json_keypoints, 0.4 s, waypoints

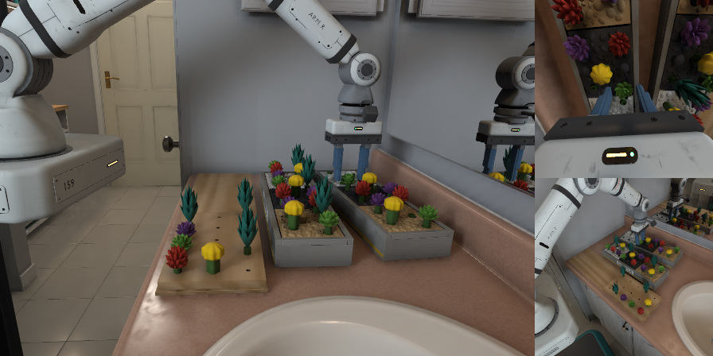R 688 168 83, -1 0 -100, -96 -27 1, 44. Base. Camera 577 -630 302, -8 96 -28, 100 9 2
{"arm": {"points": [689.3, 167.4, 203.2, 719.3, 176.2, 83.0, 657.7, 158.9, 83.4]}, "base": [0.0, 0.0, 0.000]}

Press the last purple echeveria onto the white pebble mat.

{"arm": {"points": [668.8, 151.1, 275.3, 698.9, 159.9, 155.1, 637.3, 142.6, 155.4]}, "base": [0.1, 0.0, 0.000]}
